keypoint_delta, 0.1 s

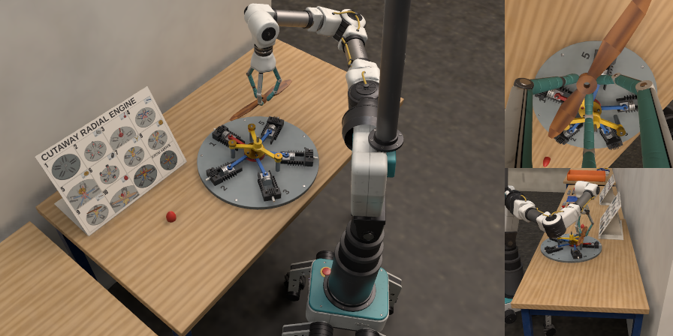R 30 1186 1346, 0 100 1, 73 1 -69, 28, tips 0 -25 199, 16 10 199, -15 9 199. Base. Camera 1346, 0 76 65, 100 1 0

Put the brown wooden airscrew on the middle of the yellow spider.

R493503420510500485492500509t500511497i484489494m514493495 B500500500
